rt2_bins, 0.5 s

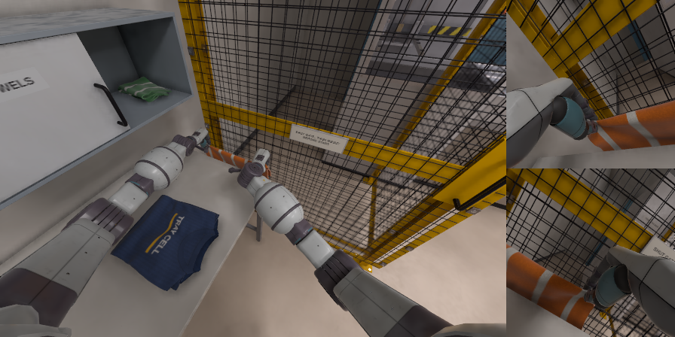R 803 -58 90, 46 -22 -86, 78 -36 51, 0, tips 21 44 154, 30 63 155, 6 63 155. L 969 271 91, 44 -6 -90, -89 13 -45, 0, tips 22 -45 154, 30 -63 155, 5 -61 154. Base. Head 0 46. Camera 118 0 763, 69 0 -72, 0 -100 0

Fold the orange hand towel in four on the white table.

0 93 145 118 132 133 127 255 128 128 128 128 128 128 128 128 128 95 145 118 129 137 115 255 128 128 128 128 128 128 128 128 128 128 128 128 128 128
